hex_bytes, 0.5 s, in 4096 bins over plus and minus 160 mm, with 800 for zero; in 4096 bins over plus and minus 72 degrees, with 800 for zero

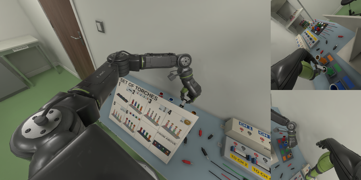R 388 85 206, 0 100 -1, 14 1 99, 96, tips 15 -12 123, 21 106 124, 4 106 125, -13 107 122, -28 104 102. L 280 443 333, 1 100 2, -68 -1 73, 4, tips 16 -33 124, 16 -59 125, 6 -45 63, -10 -43 56, -22 -41 51. Base. Head 38 47. Camera 617, 0 73 68, 100 0 0

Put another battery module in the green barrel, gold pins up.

80080080080080080000080080080080080080080080080080080080080080080080F8029738097F77E4FFF800800800800800800800800800800800800800800800800800800800800
